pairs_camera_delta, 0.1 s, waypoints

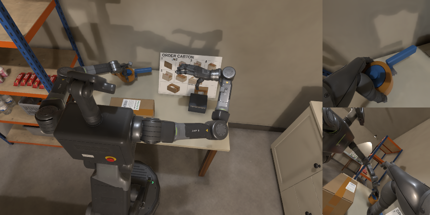R 137 -141 1167, -70 34 63, -70 -48 -53, 96, tips 15 -36 106, 21 130 107, 4 130 108, -13 131 105, -31 125 83. L -249 -243 1575, 25 53 81, 12 81 -57, 96, tips 15 6 124, 21 -113 119, 4 -110 125, -13 -107 122, -28 -104 102. Base. Camera 2047, 0 -57 -82

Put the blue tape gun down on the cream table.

R: position x=-2 y=+3 z=-4 rotation rx=-0.1 ry=+0.1 rz=-0.1 thumb thumb_x=+0 thumb_y=+0 thumb_z=+0 index index_x=+0 index_y=-1 index_z=+0 middle middle_x=+0 middle_y=-1 middle_z=+1 ring ring_x=+0 ring_y=+0 ring_z=+0 little little_x=+0 little_y=+0 little_z=+1 | L: position x=-1 y=+1 z=-4 rotation rx=+0.3 ry=+0.1 rz=-0.5 grip=-9 thumb thumb_x=-1 thumb_y=-29 thumb_z=+1 index index_x=-1 index_y=+24 index_z=+6 middle middle_x=+1 middle_y=+20 middle_z=+2 ring ring_x=+2 ring_y=+9 ring_z=+2 little little_x=+0 little_y=-1 little_z=+0 | base forward=+9 left=-6 turn_left=-0.1
